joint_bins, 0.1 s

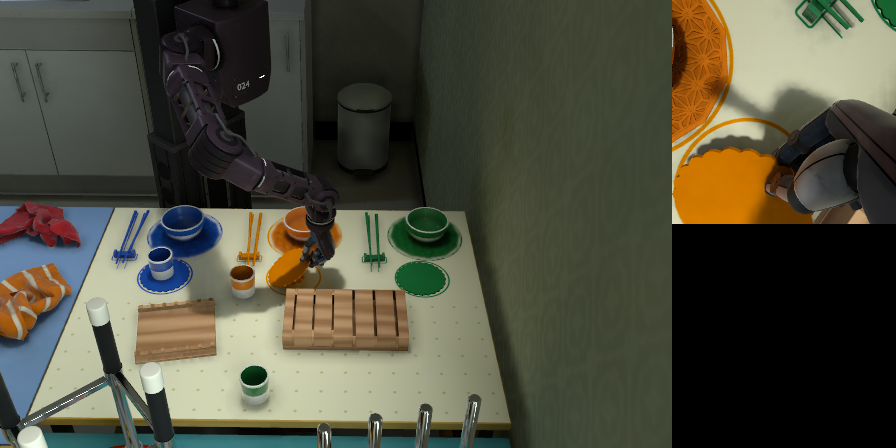R joints 78 32 -117 91 79 -61 24, 417 -140 57, -50 -41 -76, 59 49 -65, 0, tips 12 36 104, 20 44 106, 5 45 105, -9 35 47, -18 35 43. Torso joints 722. Base. Camera 1325 -1107 1177, -51 61 -61, 76 65 1

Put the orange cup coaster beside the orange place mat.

127 124 124 121 131 133 126 0 128 128 128 128 128 128 128 128 128 128 128 128 128 128 128 127 128 128 128
